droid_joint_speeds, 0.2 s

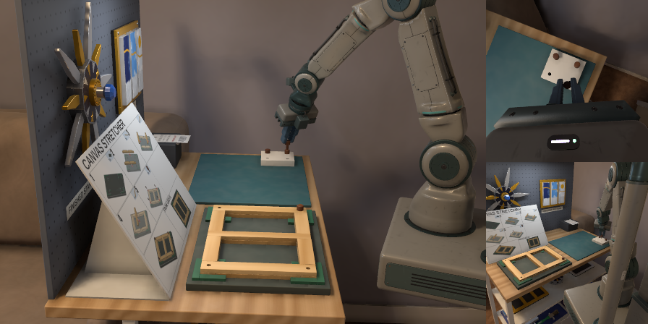R joints 6 15 -15 122 -22 19 -137, 511 -210 893, 33 -33 -88, -70 -72 0, 14. Torso joints 408. Camera 60 1344 1386, 33 -88 -33, -93 -36 2

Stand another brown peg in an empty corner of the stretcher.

[-0.07, -0.27, 0.29, -0.03, 0.11, 0.37, -0.26, 1.00, 0.000]
